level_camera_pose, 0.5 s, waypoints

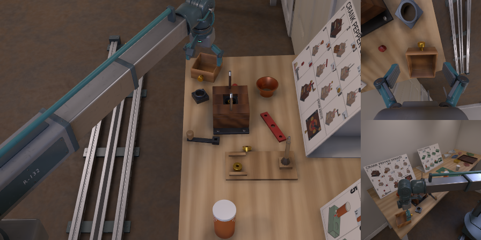R 9 1023 1225, 3 100 6, -93 0 38, 96. Camera 1096, -5 73 68, 100 7 0
R502756556503600506407500538096

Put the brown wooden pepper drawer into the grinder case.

R502767557503600508408500539096
